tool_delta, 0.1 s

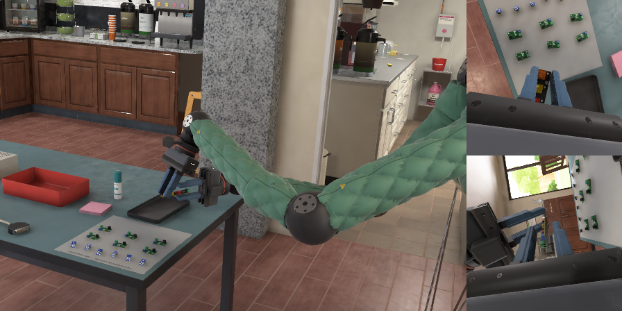R -120 544 1445, -80 -1 -60, -3 100 3, 28. L -164 535 1412, -40 88 -26, -61 -4 79, 21. Camera 667, 2 28 96, 100 -6 0

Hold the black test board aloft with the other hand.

R499500500500500500472 L500500500500500500479
